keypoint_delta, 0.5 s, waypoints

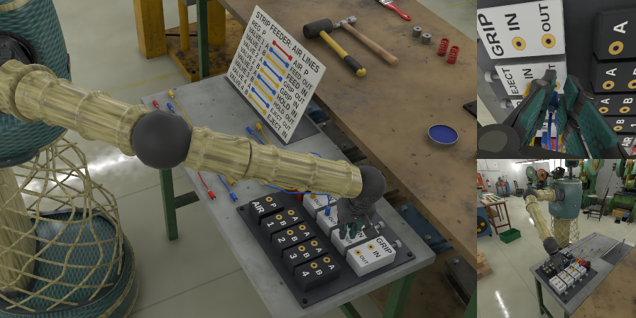R 283 1208 1023, -3 96 27, -100 -1 -8, 14. Base. Camera 2052, 0 69 73, 100 0 0

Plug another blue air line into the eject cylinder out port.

R499503502488500499515500501 B500500500
